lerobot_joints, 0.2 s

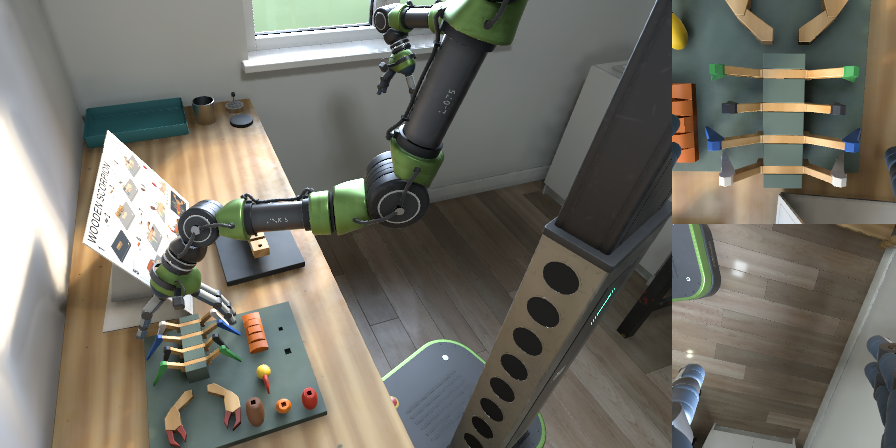R joints 4 51 25 -3 -115 -4, 646 -265 208, 0 0 -100, 100 0 0, 126, tips 0 -75 146, 12 74 147, -12 74 147. L joints 51 7 76 -25 -48 -158, 329 628 94, -20 8 -98, 41 91 -1, 126, tips 0 88 137, 12 -85 140, -12 -87 139. Torso joints 822. Base. Camera -266 764 851, 57 -49 -66, -63 -77 3
{"right_j1.pos": 4.1, "right_j2.pos": 50.6, "right_j3.pos": 24.9, "right_j4.pos": -2.9, "right_j5.pos": -115.4, "right_j6.pos": -4.4, "right_grip.pos": 100, "right_thumb_x.pos": 0.0, "right_thumb_y.pos": -74.8, "right_thumb_z.pos": 145.6, "right_index_x.pos": 11.5, "right_index_y.pos": 73.6, "right_index_z.pos": 146.7, "right_middle_x.pos": -11.5, "right_middle_y.pos": 73.6, "right_middle_z.pos": 146.7, "left_j1.pos": 51.1, "left_j2.pos": 7.0, "left_j3.pos": 75.5, "left_j4.pos": -25.4, "left_j5.pos": -48.3, "left_j6.pos": -158.4, "left_grip.pos": 100, "left_thumb_x.pos": 0.0, "left_thumb_y.pos": 87.8, "left_thumb_z.pos": 137.3, "left_index_x.pos": 11.5, "left_index_y.pos": -85.5, "left_index_z.pos": 139.5, "left_middle_x.pos": -11.5, "left_middle_y.pos": -86.9, "left_middle_z.pos": 138.7, "t1.pos": 821.5, "forward.pos": 0.0, "left.pos": 0.0, "turn_left.pos": 0.0}

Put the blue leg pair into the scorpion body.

{"right_j1.pos": 4.1, "right_j2.pos": 50.6, "right_j3.pos": 24.9, "right_j4.pos": -2.9, "right_j5.pos": -115.4, "right_j6.pos": -4.4, "right_grip.pos": 100, "right_thumb_x.pos": 0.0, "right_thumb_y.pos": -74.8, "right_thumb_z.pos": 145.6, "right_index_x.pos": 11.5, "right_index_y.pos": 73.6, "right_index_z.pos": 146.8, "right_middle_x.pos": -11.5, "right_middle_y.pos": 73.6, "right_middle_z.pos": 146.8, "left_j1.pos": 51.0, "left_j2.pos": 7.3, "left_j3.pos": 73.4, "left_j4.pos": -26.2, "left_j5.pos": -46.7, "left_j6.pos": -157.3, "left_grip.pos": 100, "left_thumb_x.pos": 0.0, "left_thumb_y.pos": 83.8, "left_thumb_z.pos": 140.3, "left_index_x.pos": 11.5, "left_index_y.pos": -82.6, "left_index_z.pos": 141.5, "left_middle_x.pos": -11.5, "left_middle_y.pos": -82.8, "left_middle_z.pos": 141.5, "t1.pos": 821.5, "forward.pos": 0.0, "left.pos": 0.0, "turn_left.pos": 0.0}
